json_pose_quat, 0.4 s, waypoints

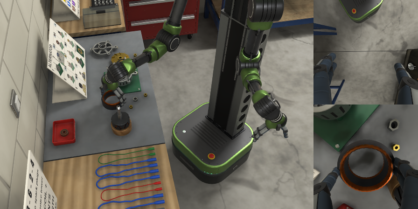R 604 -231 64, 0 1 -100, -34 94 1, 116, tips 0 -66 146, 12 67 147, -12 67 147. L 199 481 100, 0 0 -100, -81 59 0, 126, tips 0 75 145, 12 -74 147, -12 -74 147. Base. Camera 1175 893 1439, -40 -52 -76, -77 63 -3
{"right": {"position": [0.604, -0.231, 0.064], "rotation": [0.000, 0.175, -0.985, -0.005], "gripper": 0.116, "thumb": [0.000, -0.066, 0.146], "index": [0.012, 0.067, 0.147], "middle": [-0.012, 0.067, 0.147]}, "left": {"position": [0.199, 0.481, 0.100], "rotation": [0.000, 0.453, -0.891, 0.001], "gripper": 0.126, "thumb": [0.000, 0.075, 0.145], "index": [0.012, -0.074, 0.147], "middle": [-0.012, -0.074, 0.147]}, "base": [0.000, 0.000, 0.000]}

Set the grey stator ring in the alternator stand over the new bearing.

{"right": {"position": [0.523, -0.299, 0.187], "rotation": [0.003, 0.221, -0.975, -0.006], "gripper": 0.101, "thumb": [0.000, -0.042, 0.149], "index": [0.012, 0.048, 0.150], "middle": [-0.012, 0.047, 0.150]}, "left": {"position": [0.198, 0.481, 0.100]}}
